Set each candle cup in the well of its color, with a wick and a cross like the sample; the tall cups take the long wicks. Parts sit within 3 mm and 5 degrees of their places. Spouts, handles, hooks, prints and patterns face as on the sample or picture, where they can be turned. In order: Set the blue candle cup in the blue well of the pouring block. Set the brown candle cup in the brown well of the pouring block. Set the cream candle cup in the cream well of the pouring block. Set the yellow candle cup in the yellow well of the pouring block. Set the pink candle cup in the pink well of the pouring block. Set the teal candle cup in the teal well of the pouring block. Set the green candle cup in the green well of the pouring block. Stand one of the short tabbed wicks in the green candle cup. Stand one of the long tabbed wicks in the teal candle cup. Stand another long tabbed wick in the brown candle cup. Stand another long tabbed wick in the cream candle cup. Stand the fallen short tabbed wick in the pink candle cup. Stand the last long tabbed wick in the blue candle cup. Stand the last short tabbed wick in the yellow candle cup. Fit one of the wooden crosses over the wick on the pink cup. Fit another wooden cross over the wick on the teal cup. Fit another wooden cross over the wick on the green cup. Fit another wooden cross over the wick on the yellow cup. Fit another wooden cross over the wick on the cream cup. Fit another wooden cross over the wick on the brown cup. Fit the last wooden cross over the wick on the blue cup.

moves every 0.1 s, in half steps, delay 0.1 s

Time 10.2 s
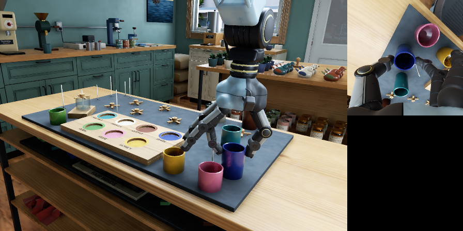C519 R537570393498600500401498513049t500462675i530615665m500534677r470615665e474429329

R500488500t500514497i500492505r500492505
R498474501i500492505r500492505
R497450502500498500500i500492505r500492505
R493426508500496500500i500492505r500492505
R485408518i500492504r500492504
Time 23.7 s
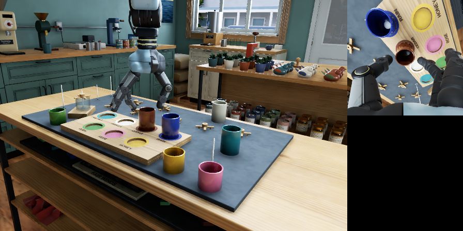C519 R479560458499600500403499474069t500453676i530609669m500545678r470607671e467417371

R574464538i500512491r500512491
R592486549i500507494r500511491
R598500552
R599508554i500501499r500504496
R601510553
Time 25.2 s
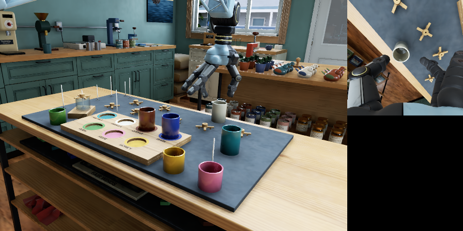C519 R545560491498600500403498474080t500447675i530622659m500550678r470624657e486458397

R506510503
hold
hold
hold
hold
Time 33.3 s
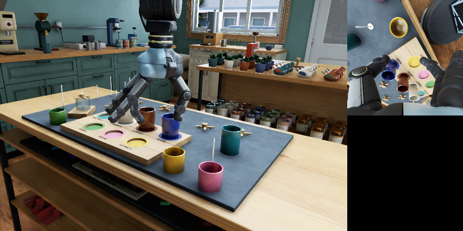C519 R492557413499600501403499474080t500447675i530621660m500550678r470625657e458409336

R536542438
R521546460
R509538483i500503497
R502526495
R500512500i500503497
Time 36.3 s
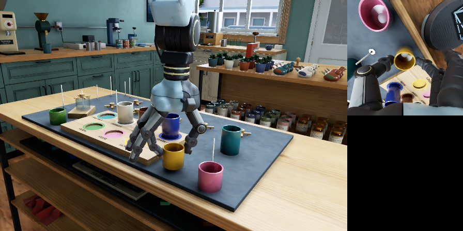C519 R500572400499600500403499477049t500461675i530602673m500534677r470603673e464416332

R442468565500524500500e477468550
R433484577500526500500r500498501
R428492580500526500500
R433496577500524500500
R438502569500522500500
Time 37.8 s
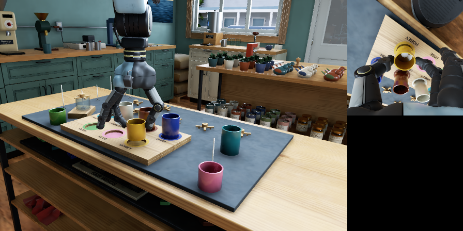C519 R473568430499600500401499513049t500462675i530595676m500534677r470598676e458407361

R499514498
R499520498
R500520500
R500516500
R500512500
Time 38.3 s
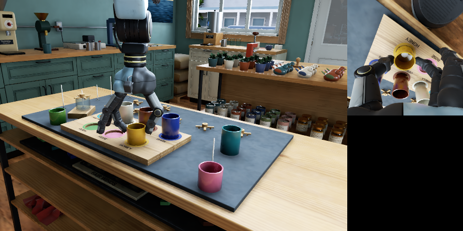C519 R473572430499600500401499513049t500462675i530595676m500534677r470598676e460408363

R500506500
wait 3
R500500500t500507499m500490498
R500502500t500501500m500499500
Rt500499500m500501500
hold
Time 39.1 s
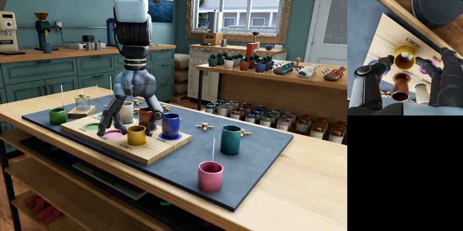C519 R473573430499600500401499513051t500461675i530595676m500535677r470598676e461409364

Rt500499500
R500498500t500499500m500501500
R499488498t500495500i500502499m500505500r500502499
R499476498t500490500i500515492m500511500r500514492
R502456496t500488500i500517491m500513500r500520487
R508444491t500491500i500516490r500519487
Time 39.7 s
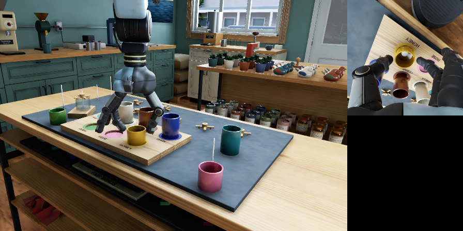C519 R473570430500600500401500513066t500454676i530603673m500543677r470605672e459408363

R529446470i500513490r500513490e476480442
R548460450i500511492r500509493
R566482433i500510492m500501501
R573498426r500503497
R574506424i500504497
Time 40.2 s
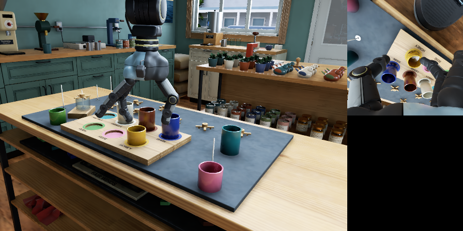C519 R484560419499600500401499513080t500448675i530622659m500551678r470624658e454404350

R574508424500500500500r500501499
R574510424
R574510424r500503497
R574510424r500504497
R572510425e513528442
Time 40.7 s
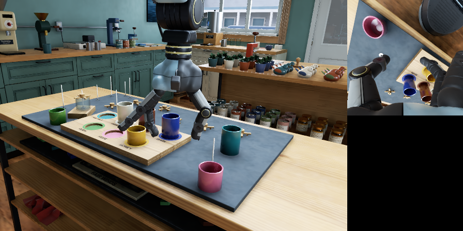C519 R503562399499600500401499513080t500447675i530623658m500551678r470622660e457409334

R567510428500500500500i500502498r500503497e512530445
R564510434e511528455
R553514447e512524468
R538516462
R521518477
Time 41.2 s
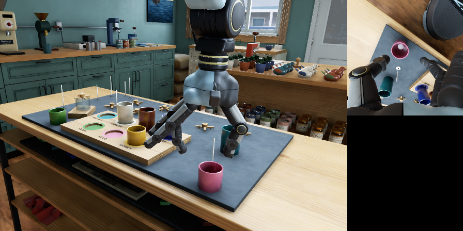C519 R518565382498600501401498513080t500447675i530623659m500551678r470625657e461416321

R510516490
R502510496
hold
hold
hold
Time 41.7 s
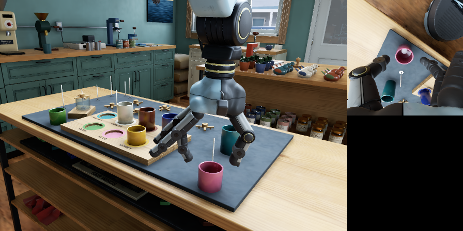C519 R521568380499600500401499513080t500447675i530623659m500551678r470625657e462419320

hold
R499510503t500504501i500502498m500497500
R500520504t500507501m500493500
R500530504t500510500m500490500
R500534500t500512500m500489500
R499530498t500512500m500488500
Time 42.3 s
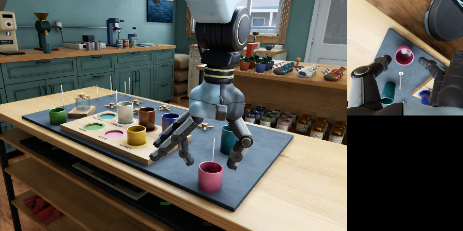C519 R521572380499600500401499513069t500453676i530622659m500545678r470625657e465421321

R500520500t500502500m500497500
R500510500t500505499i500501499m500492498r500496503
Rt500508498i500497503m500486496r500493506
R500500500t500513497i500493506m500481495r500493506
Ri500491507r500492506
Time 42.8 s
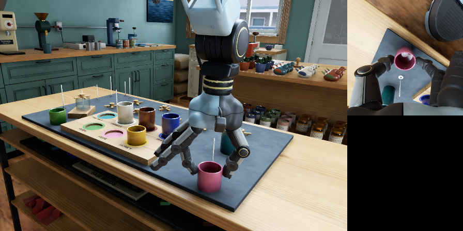C519 R521576380499600500401499513051t500461676i530621661m500535677r470621659e467423321

Rt500515497i500491506m500480495r500492506
Ri500493505r500492506
R500498500i500494504r500492505
R500488500i500492505r500492505
R498474501i500495503m500479495r500492505
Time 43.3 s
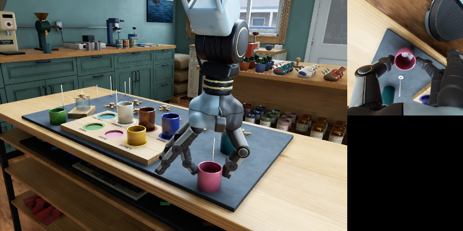C519 R521576380499600500401499513049t500462676i530609669m500535677r470610668e467423322

R489450509i500496502r500492505
R478432522i500497502r500492504
R457432542
R438444558i500497501
R425464570498500501500i500499500r500497501
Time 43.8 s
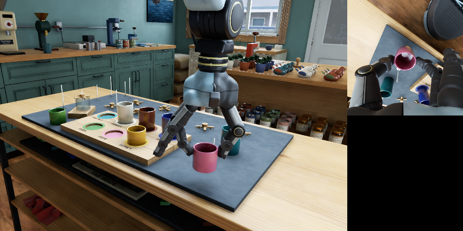C519 R516564385499600501401499513049t500463676i530602673m500535678r470598675e460415323

R421476577
R420486577i500497501e485474547
R420488577
R419490576
R419490576i500496501
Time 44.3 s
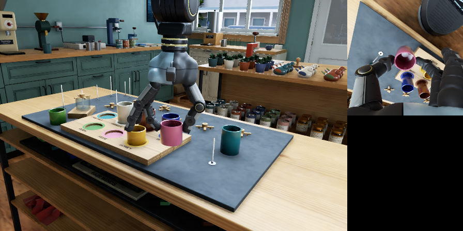C519 R497558404499600500401500513049t500463676i530598675m500535678r470595676e454405336

R420490577
R420488577
R420488577
R420490577
R419496576e494494559
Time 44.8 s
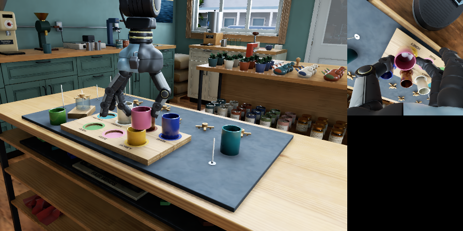C519 R476555424499600500401499513049t500463676i530594676m500535678r470595676e449400351

R420506575e498500561
R428522568e508510567
R438538560e515518572
R456548541e523524565
R474552524e524526551
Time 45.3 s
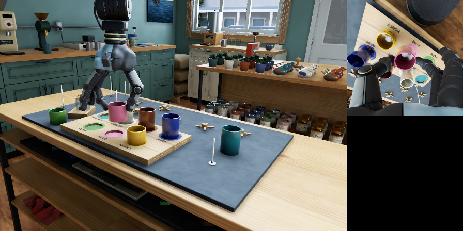C519 R457559442499600499401499513049t500463676i530594676m500535678r470595676e449401369

R491540508e519520533
R497526502e513514518
R500510500e506506506
Re503502501
hold
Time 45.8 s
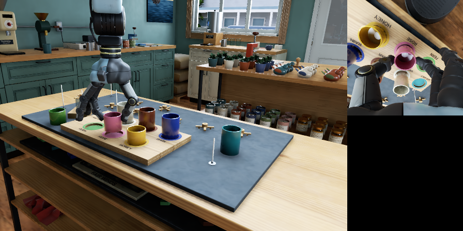C519 R453568445499600500401499513049t500463676i530594676m500535678r470595676e454405377

hold
hold
R498506501
R499514503
R499520503
R501520502
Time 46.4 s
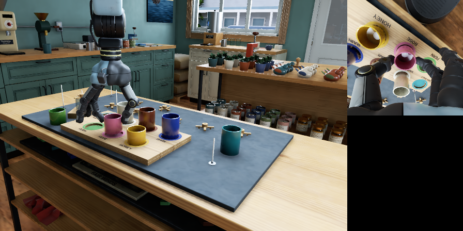C519 R453570446499600500401499513049t500463676i530594676m500535678r470595676e454406378

R500516500
R500510500
R500506500
R500502500
hold
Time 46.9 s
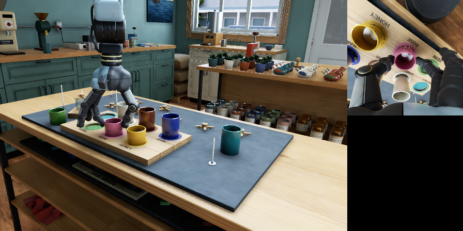C519 R454573446499600500401499513049t500463676i530594676m500535678r470595676e456408381

hold
R500500500t500507499m500489498
Rt500499500m500499500
R500502500m500501500
hold
R500500500t500499500m500501500
R500496500i500502499m500501500r500502499
R500488500t500495500i500506498m500505500r500505497
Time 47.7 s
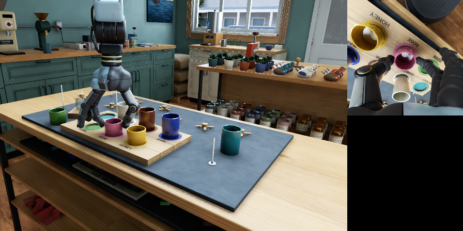C519 R454573446499600500401499513054t500461676i530594676m500537678r470595676e456408381

R500476500t500492500i500517491m500509500r500516492
R503452498500498500500t500489500i500520489m500511500r500517490
R513432495500496500500t500490500i500519488m500509500r500519487
R538428490500494500500i500514490r500515489
R566438486500494500500i500509493e498490432
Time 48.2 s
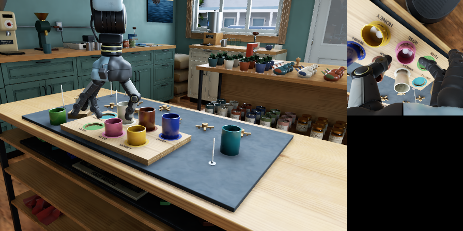C519 R455564445499600500401499512074t500451676i530615665m500548678r470613666e452403375

R590460481500494500500i500505495r500506495e516508436
R602478477500492500500i500503497
R608490476500492500500
R609496477500492500500r500501499
R608500476500492500500i500503497
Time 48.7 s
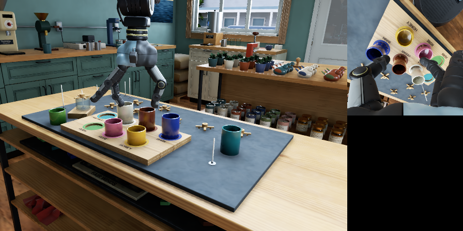C519 R476554440499600500400499505079t500448676i530621660m500550678r470624657e456405360

R606502477499492498500
R606500477499492498500
R606500477499492498500i500503497
R608500476501492497500
R606500477501492497500i500503497
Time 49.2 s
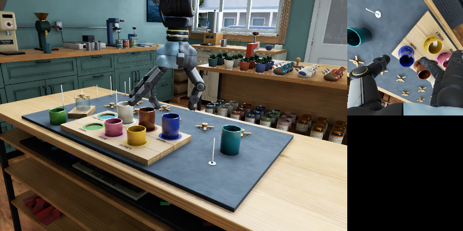C519 R504554434498600500400498497079t500448676i530619662m500550678r470624657e466414351

R606500477501494497500i500503497
R606500479499492498500i500506494
R601504480499492498500e539550483
R590510481501494497500e536550487
R571522483502496499500e531544494
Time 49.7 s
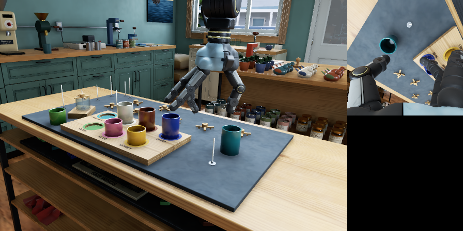C519 R531555428499600500401499490079t500448676i530618663m500550678r470624657e475426346

R550530490499496498500e524536502
R526530497499496498500e516524505
R511522499
R502510499
hold
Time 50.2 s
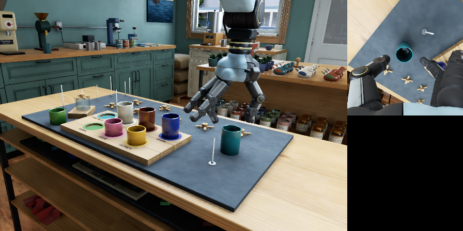C519 R542561425499600500401499487079t500448676i530619662m500550678r470624657e481435346

hold
hold
hold
R499510498t500504500m500497500
R499522498t500507500m500493500
R499534498t500510500m500490500
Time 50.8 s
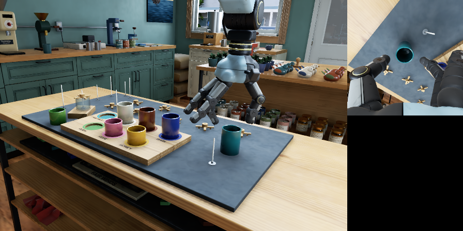C519 R542562425499600500401499487079t500448676i530619662m500550678r470624657e481435346

R500538500t500512500m500488500
R498532501t500512500m500488500
R498522501t500502500m500497500
Rt500506499i500504497m500491498r500497503
Rt500510498i500499500m500485496r500494505
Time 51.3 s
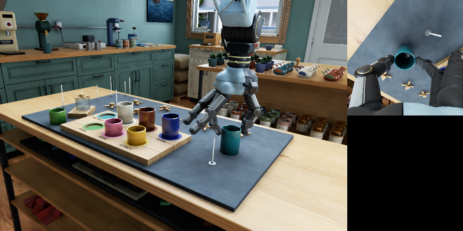C519 R542570425499600500401499487053t500461676i530619662m500536678r470624657e484439347

R500500500t500514497i500495504m500480495r500493506
Ri500492506r500492506
Rt500515497i500492506m500479495r500492506
Ri500492505r500492506
R500498500i500492505r500492505
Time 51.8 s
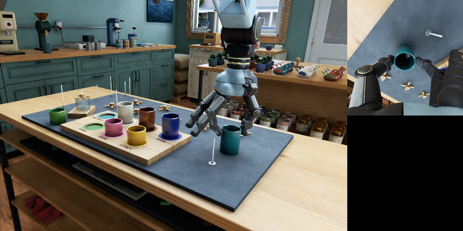C519 R542570425499600500401499487049t500462676i530613667m500535678r470615665e484439347

R500488500i500492505r500492505
R500472500i500492505r500492505
R495444503m500478494r500492505
R486422508500498500500r500492504
R467410519
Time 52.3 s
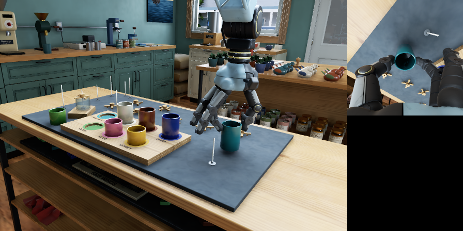C519 R542565425499600500401499487049t500463676i530601674m500535678r470603673e482436346

R448412530500498500500
R430428542501498502500r500497501
R417448552501496502500
R408470557
R404482559500496500500
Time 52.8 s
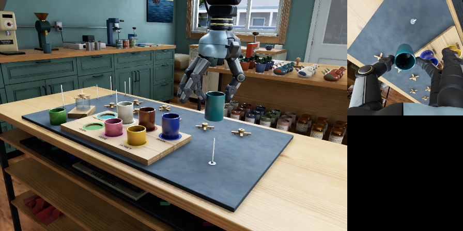C519 R528546434499600500401499485049t500463676i530600675m500535678r470596676e472422348

R402492558
R402494558
R401494561501496502500e483482535
R401494561
R403496557
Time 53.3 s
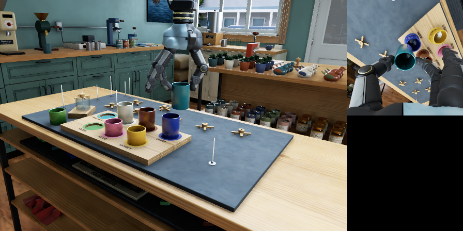C519 R503543449500600500402500482049t500463676i530600675m500535678r470595676e466414357

R403494560498498501500
R401494561498496501500
R403494560501496502500
R403496557501496502500
R403494557
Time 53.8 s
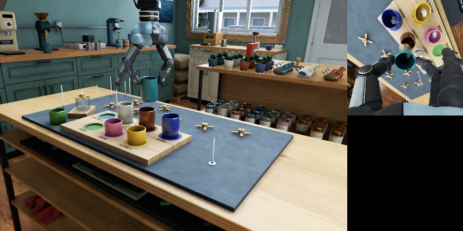C519 R478542464500600500402500479049t500463676i530600675m500535678r470595676e460409369

R403496560500496500500
R403500560
R404512559501496502500e491508560
R410528556e497516564
R423550546501498502500e502524568
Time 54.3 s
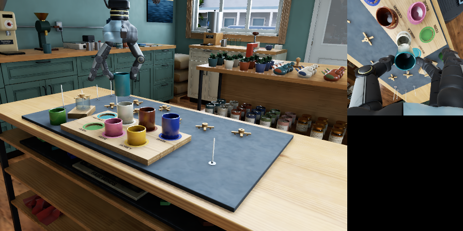C519 R453542480500600500403500477049t500463676i530600675m500535678r470595676e455408384

R438564537502498499500e503530567
R458568524e511534556
R479560512501496502500e512530541
R493544504501498502500e509522525
R498526501
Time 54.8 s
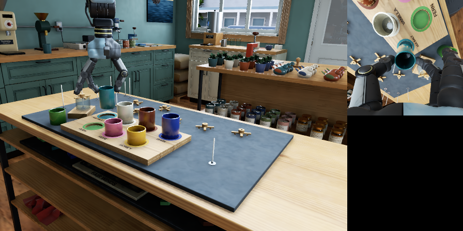C519 R439557488499600500403499475049t500463676i530600675m500535678r470595676e456415400

R499512498
hold
hold
hold
hold
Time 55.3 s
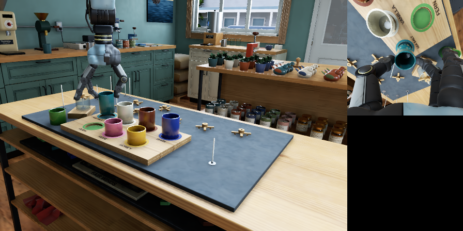C519 R439561488499600500403499475049t500463676i530600675m500535678r470595676e457417402

R501506497
R500514496
R500518496
R499518498
R499516498
